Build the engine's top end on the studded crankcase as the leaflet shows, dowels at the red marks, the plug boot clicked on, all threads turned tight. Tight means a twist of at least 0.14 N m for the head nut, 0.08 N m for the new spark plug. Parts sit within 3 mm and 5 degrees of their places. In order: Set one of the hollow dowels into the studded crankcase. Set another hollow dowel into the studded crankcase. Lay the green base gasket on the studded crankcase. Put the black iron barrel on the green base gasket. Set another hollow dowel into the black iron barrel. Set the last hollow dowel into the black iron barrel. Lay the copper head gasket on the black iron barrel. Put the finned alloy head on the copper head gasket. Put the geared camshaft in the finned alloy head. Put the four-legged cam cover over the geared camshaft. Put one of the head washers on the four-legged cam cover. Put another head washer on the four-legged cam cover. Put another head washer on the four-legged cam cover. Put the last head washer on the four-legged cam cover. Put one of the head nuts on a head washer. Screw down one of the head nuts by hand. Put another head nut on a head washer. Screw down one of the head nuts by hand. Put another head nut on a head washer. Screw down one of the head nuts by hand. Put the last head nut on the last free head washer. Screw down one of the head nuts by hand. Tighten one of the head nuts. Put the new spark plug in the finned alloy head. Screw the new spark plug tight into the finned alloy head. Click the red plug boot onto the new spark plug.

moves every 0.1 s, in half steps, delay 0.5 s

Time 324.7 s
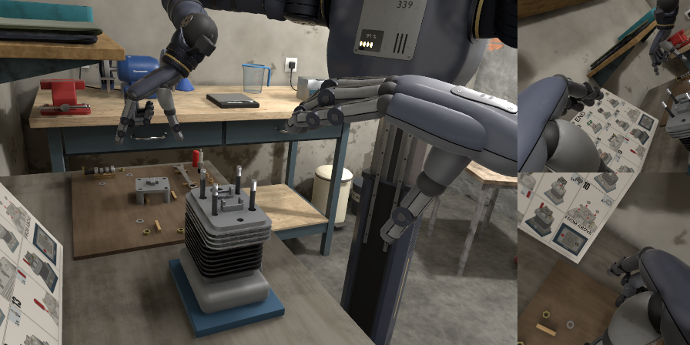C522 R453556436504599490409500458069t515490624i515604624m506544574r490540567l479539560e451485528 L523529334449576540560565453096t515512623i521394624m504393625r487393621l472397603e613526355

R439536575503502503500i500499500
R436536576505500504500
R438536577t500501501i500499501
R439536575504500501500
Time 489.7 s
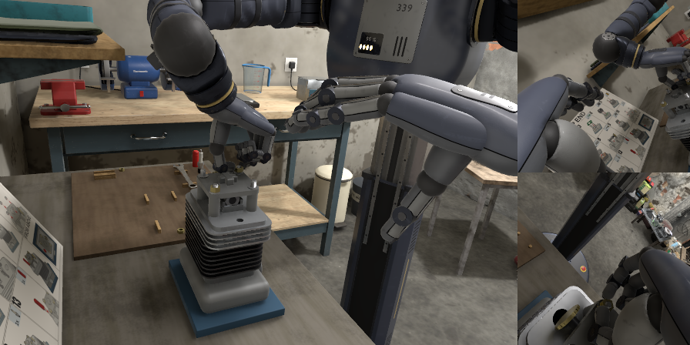C522 R497557398500600501578500562001t519536605i519561607m507544571r490540563l479540557e463498453 L524529334449576540560565453096t515512623i521394624m504393625r487393621l472397603e613526354

R493502496497606501500e471476581
R492502498498590499500m500501498r499501498l500501498e479458560
R492502498498578499500
R492502498498572499500
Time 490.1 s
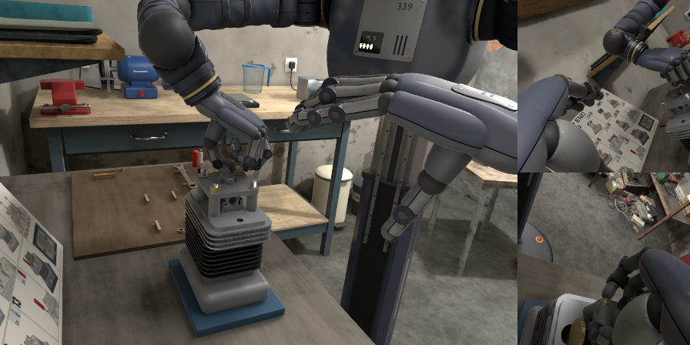C522 R497557398500600501600500500001t519537605i519561607m507544567r490540559l479540554e455499467 L524529334449576540560565453096t515512623i521394624m504393625r487393621l472397603e613526354

R494502500498568499500t500506498i501492497m500501499r500501499e495478522 Le499500502
R496500501500566500500e497514518 Le497500501
R496500499500562500500t500504499i501496498e497540518
R494500498498552499500t500501499i500499499m500499501r500499500
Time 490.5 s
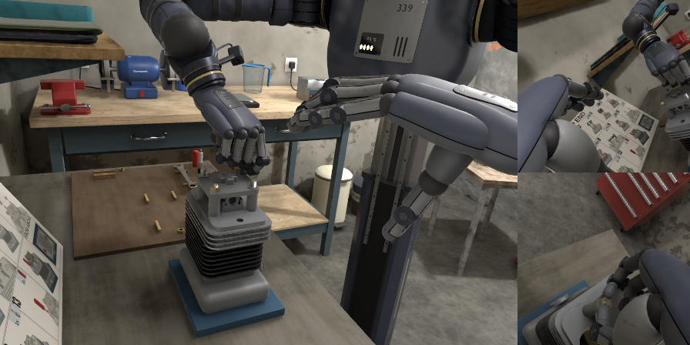C522 R497557398499600501580501439001t519537605i518561607m507544564r490542557l478541552e449493482 L524529334449576540560565453096t515512623i521394624m504393625r487393621l472397603e613526354

R494500498498538499500t500499500i500501500
Rt500498501i500502500
R495500496500506500500t500498500i499503500
hold
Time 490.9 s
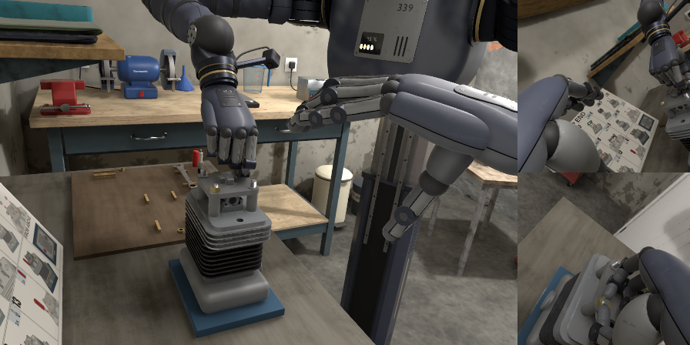C522 R497557398500600501534501406001t519536605i518560607m507545563r490543556l478542551e448490487 L524529334449576540560565453096t515512623i521394624m504393625r487393621l472397603e613526355

Rt500499499i499504500
R492502498
Ri499504501
Ri498505501
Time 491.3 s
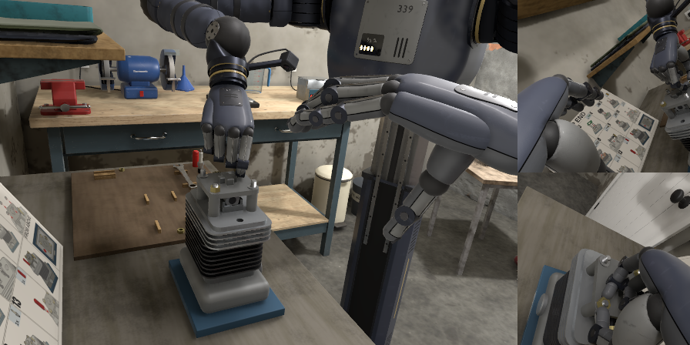C522 R497557398500600500513500401003t518535605i519560607m507544564r490542556l478542551e448495488 L524529334449576540560565453096t515512623i521394624m504393625r487393621l472397603e613527354

hold
Ri498505502
Ri498505502
Ri498505502
Ri498505502
R492504498502494501500t500501500
R492504498502480501500i498504503
R494504498502462501500e501480498
R496504499502446501500i499503502
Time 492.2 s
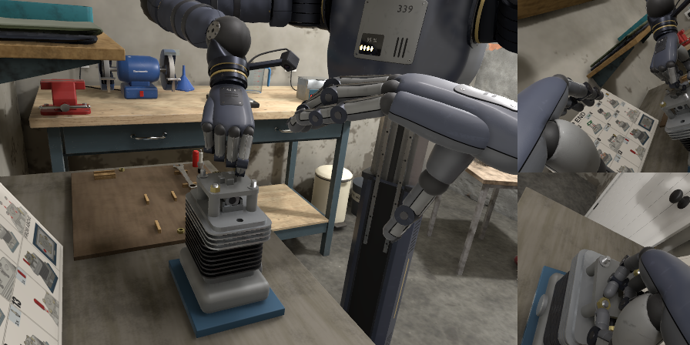C522 R497557398500600500512500401005t518533605i518562606m507544564r490542556l478542551e448495488 L524529334449576540560565453096t515512623i521394624m504393625r487393621l472397603e613527354

R499502497501436498500
R500502500501432498500t500499500i500498499m500500502r500499502l500499501
R502502501500428500500i500497500e504508474
R503500499501426498500i501497499l500500501 Le501504496
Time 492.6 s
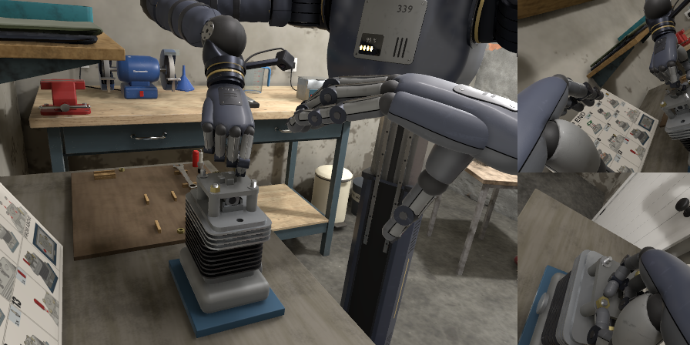C522 R497557398500600500523500403005t518534605i518564608m507544564r490542556l478542551e448494488 L524529334449576540560565453096t515512623i521394624m504393625r487393621l472397603e613527354

R503500499501418498500t500499501i500498500r500501501l500500501
R503500499500402500500
R502502501500392500500i500497499
R502500501500388500500e541510408
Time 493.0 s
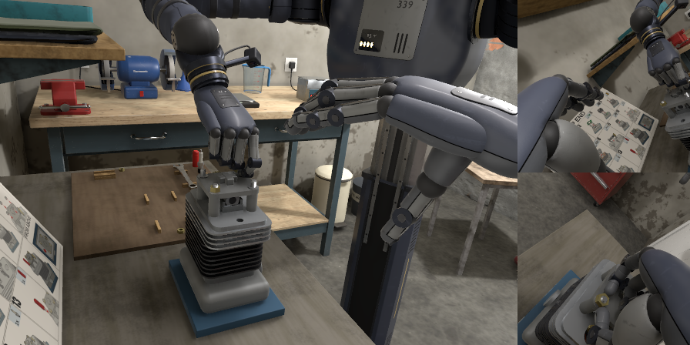C522 R496557398500600500565501424006t518534605i517565608m507544565r490541557l478541552e448492486 L524529334449576540560565453096t515512623i521394624m504393625r487393621l472397603e613526355

R502500501500392500500
R501500503500400500500e545490418
R501500503500416500500t499500501i500499500m500499509r500499508l501498507
R499498502500440500500t499502500i500497499m500499507r500499507l501498506
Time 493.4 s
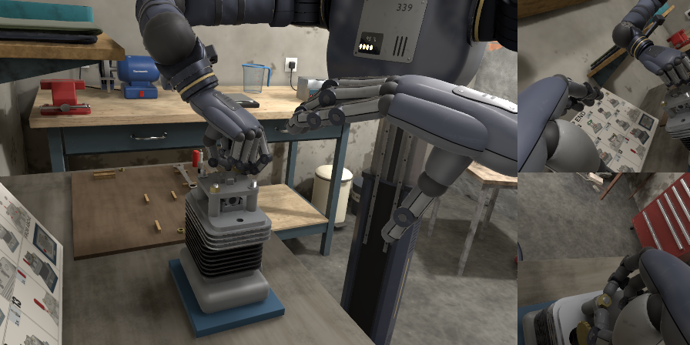C522 R496557397500600500596500471006t518533605i518564608m507544566r490541558l478541553e451496476 L524529333449576540560565453096t515512623i521394624m504393625r487393621l472397603e613526354

Rt500505498i501495497m500500503r500500502l501500502
R502500501502510501500t499508496i501492496m500500497r500500497l501501497
R503502499501544503500t499507497r500500497
R499500497499572502500t499505498i501494497m500500497r500500497l501501498e466504554
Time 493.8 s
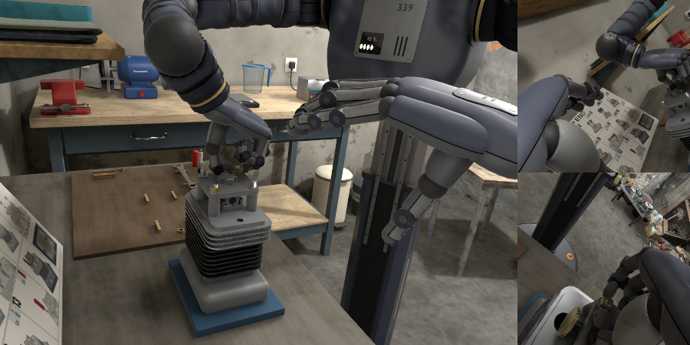C522 R497557398500600500583500555006t518532605i518563608m507544566r490541559l478541553e460497457 L524529333449576540560565453096t515512623i521394624m504393625r487393621l472397603e613526355

R497498497498594499500t500504499i501495498m500500497r500500497l500500498e456500572
R497500495500606500500t500505498i501494498m500500497l500500498
R495500494500612500500t500504498m500500497r500501497l500500498e457492591
R494500494498614499500m500500497l500501498
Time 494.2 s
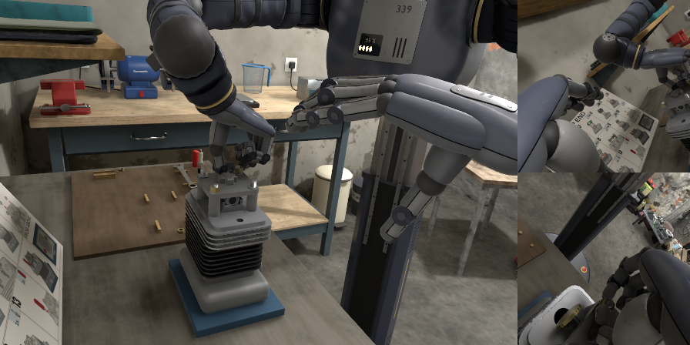C522 R497557398500600501578499563000t519537604i518560607m507543570r490541562l479540556e463497453 L523529334449576540560565453096t515512623i521394624m504393625r487393621l472397603e613527354

R494498494498604499500e472468577
R491500495498588499500m500501498r499501498l500501499e481452553
R489500495498578499500l500501499e489452536 Le500498500
R489498495498574499500m500501499r500501499
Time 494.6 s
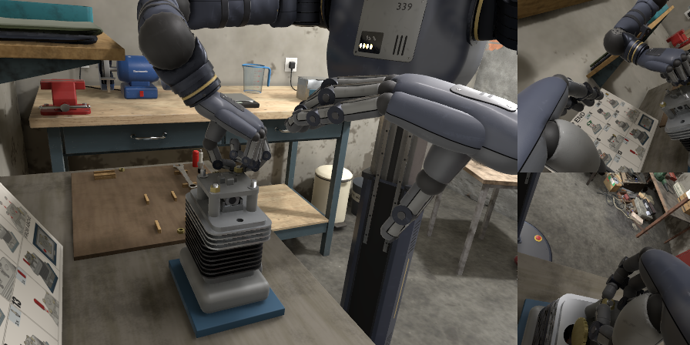C522 R497557398499600501600500508000t519538604i519560607m507543567r490540559l479540554e455498467 L524529334449576540560565453096t515512623i521394624m504393625r487393621l472397603e613526355

R489500495498568499500e497476518
R490500497500566500500e495520517
R489500496500560500500t499503499i500497499e497540516 Le499502502
R487500496498552499500t500501500i500499500
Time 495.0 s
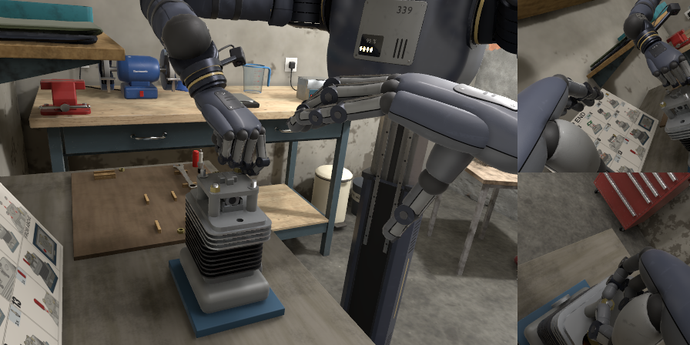C522 R497557399500600501574501433000t519538604i519559606m507544563r490542557l478541552e449491482 L524529334449576540560565453096t515512623i521394624m504393625r487393621l472397603e613527354

R487500496498530499500t500499500i500502500
R489500496498496499500t500497501i500503500
R490502497500466500500t499497501e497476501
R492502500500448500500e499472496
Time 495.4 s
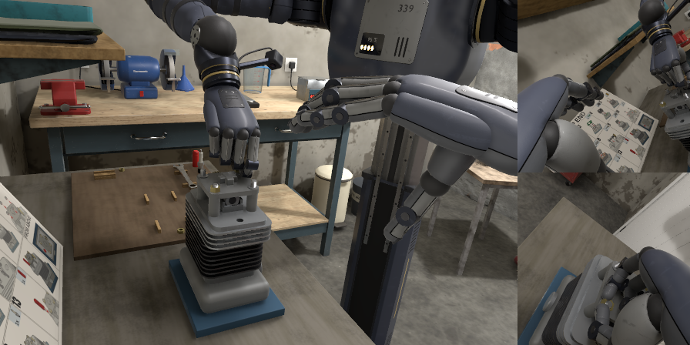C522 R498557398500600501533501406000t520537605i519559606m507545563r490542556l478542551e448488486 L524529334449576540560565453096t515512623i521394624m504393625r487393621l472397603e613527354

R498498499500440500500t499500500i500501500
R500500500500434500500t500500499
R502500501500430500500e505546485
R502500501499426497500
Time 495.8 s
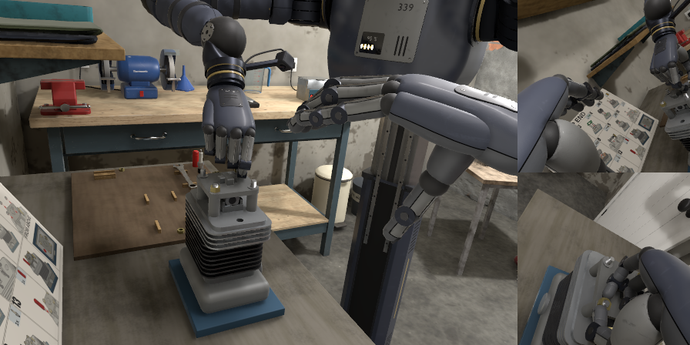C522 R497557398500600500524500403004t521534606i518562607m507545563r490542556l478542551e448491487 L524529334449576540560565453096t515512623i521394624m504393625r487393621l472397603e613526355

R500500500501418498500i500499499
R501500498500404500500
R503500499500394500500e531514413
R504500501500390500500i500497499
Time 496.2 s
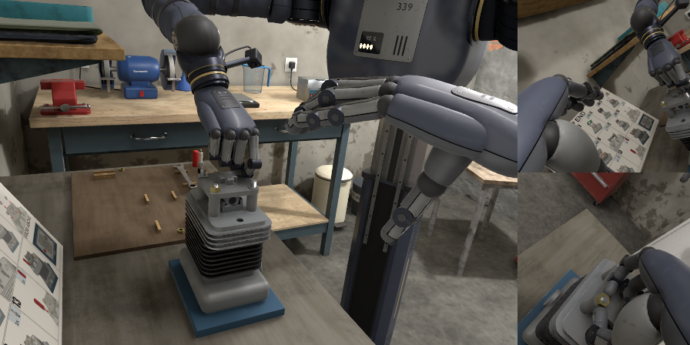C522 R496557398499600501564501423005t520534606i518563607m507545563r490542556l478542551e448489486 L524529333449576540560565453096t515512623i521394624m504393625r487393621l472397603e613526355

R503498503500392500500
R501500503500400500500e546498420
R499500502500418500500t497499501i500500501m500499511r500498510l501497509
R499500502500440500500t497502500i500498500m500499510r500498509l501497508
